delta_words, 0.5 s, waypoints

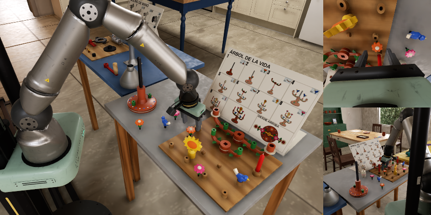R 114 631 728, 15 98 15, -72 0 69, 56. Base. Camera 1514, 0 60 80, 100 1 0

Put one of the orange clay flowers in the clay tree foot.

R left 1 down 21 close 7 B500500500
